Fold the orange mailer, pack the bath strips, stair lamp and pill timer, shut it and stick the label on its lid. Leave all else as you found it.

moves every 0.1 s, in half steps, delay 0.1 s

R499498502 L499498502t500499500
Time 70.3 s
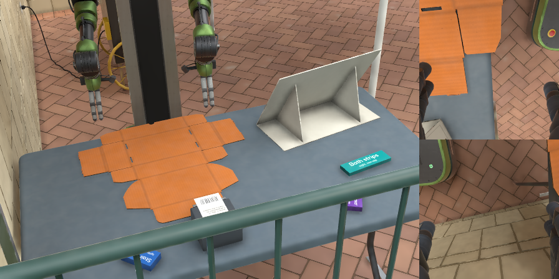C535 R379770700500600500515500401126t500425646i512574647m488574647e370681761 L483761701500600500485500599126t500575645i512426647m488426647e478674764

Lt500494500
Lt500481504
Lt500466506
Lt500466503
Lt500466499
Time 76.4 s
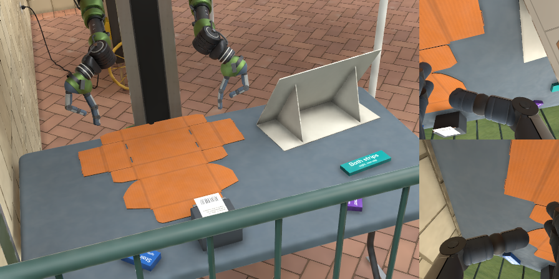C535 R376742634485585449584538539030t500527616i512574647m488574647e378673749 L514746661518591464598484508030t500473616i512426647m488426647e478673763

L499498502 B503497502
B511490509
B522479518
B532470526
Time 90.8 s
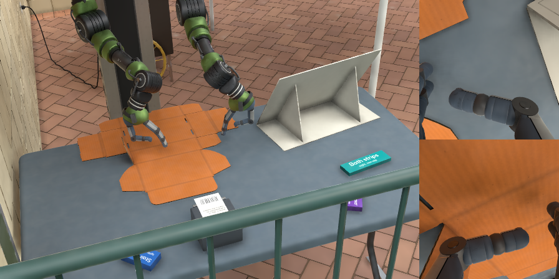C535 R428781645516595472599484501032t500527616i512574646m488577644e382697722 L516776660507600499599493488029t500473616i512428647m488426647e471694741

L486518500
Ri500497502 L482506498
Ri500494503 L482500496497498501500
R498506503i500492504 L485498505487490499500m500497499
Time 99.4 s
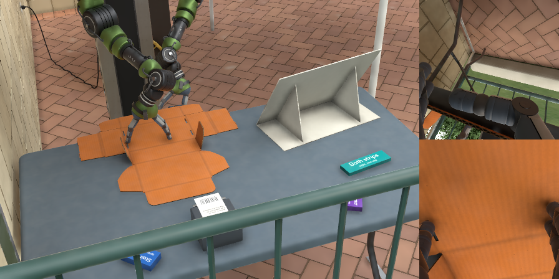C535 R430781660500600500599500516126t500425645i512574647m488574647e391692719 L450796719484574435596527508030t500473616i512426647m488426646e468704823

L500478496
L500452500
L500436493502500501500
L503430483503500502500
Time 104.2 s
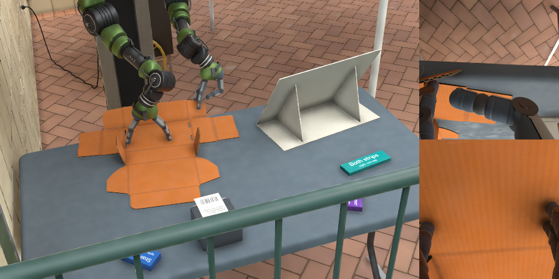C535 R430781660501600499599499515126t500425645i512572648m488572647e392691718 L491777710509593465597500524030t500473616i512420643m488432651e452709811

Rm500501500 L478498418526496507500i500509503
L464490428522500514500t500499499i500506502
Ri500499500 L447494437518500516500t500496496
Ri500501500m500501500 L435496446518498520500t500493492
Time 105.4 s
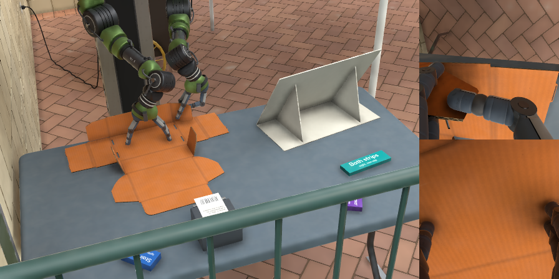C535 R430781660501600500599499516126t500425646i512573647m488574647e391691718 L472778695490599489596513524021t500472615i512437651m488431651e456710783

Rt500505502i500502499 L588484491488496481500t500502501i499495498m501502501
Rt500503501 L594478508489496484500i499502501m501500500
Ri500499500 L579484532489482498500t500502500i498510503m502497499
Rt500501500 L550502557488458516500t500500499i498511503m502496498
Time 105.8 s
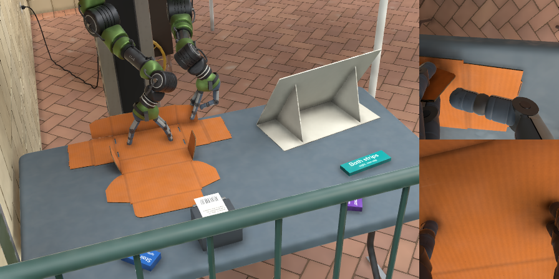C535 R431781659499600499599501516126t500428647i512576646m488576646e392690718 L487776694500599484597505525025t500474616i512432649m488432651e457710783

Rt500500499i500498501m500498501 L522518575484434533500i500491496m500503501
L506526586485420540500t500499500
Rt500499500i500497501 L499528589484416544500i500488496
Rt500499500i500497501m500497501 L497530588484416544500
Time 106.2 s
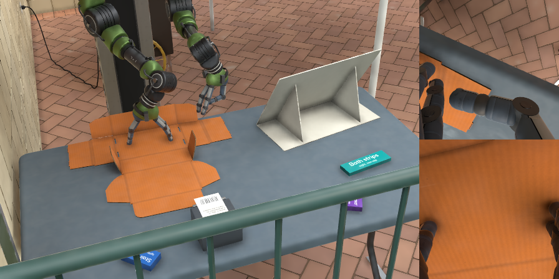C535 R431782660500600499599500516126t500427646i512576646m488575646e392691718 L491779706490596473579524557025t500473616i512428647m488436652e456711791

Rt500499500 L497530588484416544500
Rt500499500 L497532588484414544500
Ri500497502 L497530588483414546500
Rt500499500 L495530588483414546500
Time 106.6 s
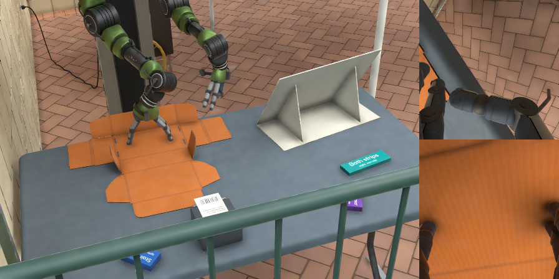C535 R431782660500600499599500516126t500426646i512575646m488574646e392691718 L491784720483589457533546582025t500473616i512424646m488437653e451710801

L495524572487430537500
Rt500498499m500498501 L496514545492458521500
L498506518496482510500
Ri500497501
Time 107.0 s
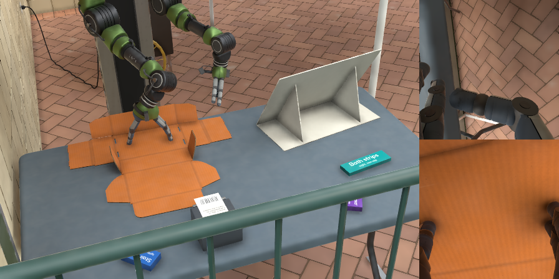C535 R431781660500600499599500516126t500426646i512575647m488574646e392691718 L491787731484582444493555583025t500473616i512424646m488437653e442708806

Rt500498499
hold
Rt500498499 Li500502501m500491497
hold
Lm500491496
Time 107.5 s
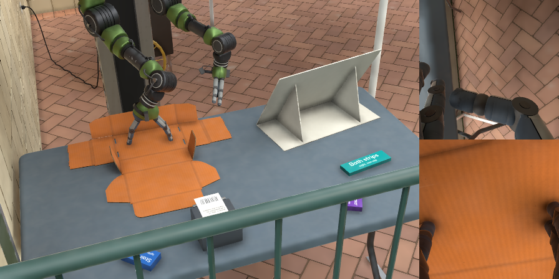C535 R431782660500600499599500516126t500425646i512574647m488574647e392691718 L491788731484581444491555583026t500473616i512425646m488436652e442708806

Lm500491496
Lm500491496
Rt500498499 Lm500491496
Lm500491496
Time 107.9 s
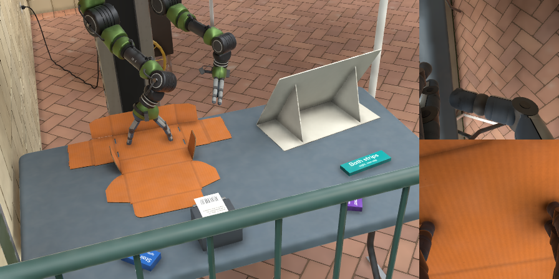C535 R431782660500600499599500516126t500425645i512574647m488574647e392691718 L491788731484581444491555583029t500473616i512426647m488429650e442708805

Lm500491496
Lm500492496
hold
Lm500497498
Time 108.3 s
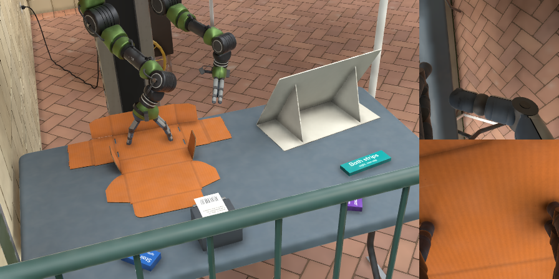C535 R431782660501600499599500516126t500425645i512574647m488574647e392691718 L491788731484581444491555583034t500473616i512426647m488419645e442708805

Lm500500499
Ri500497501 Lm500502501
Ri500497500 Lm500505502
Rt500499500 Lm500507503
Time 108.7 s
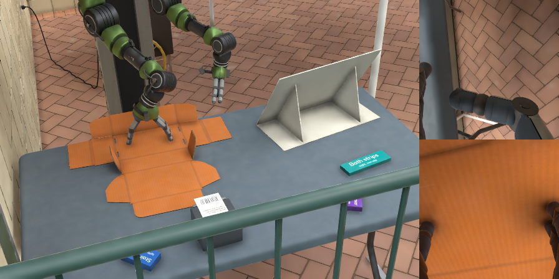C535 R431782660501600499599500516126t500425645i512574647m488574647e392691718 L491788731484581444491555583034t500473616i512426647m488418644e442708805

R494510513 L495492497508514491500
R498508522i500497501 L491476488521538478500m500504501
R502508534502498501500 L486468482529560461500
R505508541 L483468482529572450500
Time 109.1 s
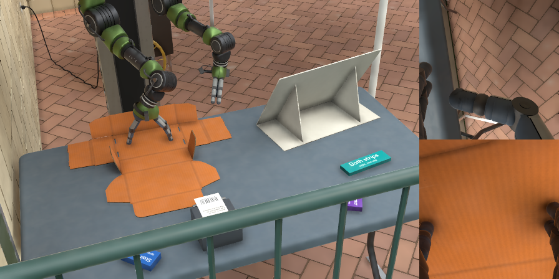C535 R431782660500600499599500516126t500424645i512573646m488574647e391691719 L490787730484584449500552586031t500473616i512426647m488425647e443709806

R509508543i500498501 L481474488523576444500
R509508543502498501500t500502501 L480478490514578440500
R510508544502496501500i500499501 L477476491504578437500
R510508544t500504501m500499500 L473470490497578437500
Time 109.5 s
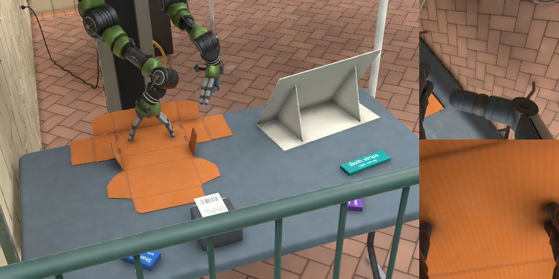C535 R433782666501600499599499516126t500422644i512573646m488573647e390694723 L488782728494594467550531581030t500473616i512426647m488426647e448708810

R510508544t500504502 L473466490490578437500
R511508542501496503500t500505502i500499501 L476466492486578439500
R508508536 L483472494486566451500
Rt500506503m500500501
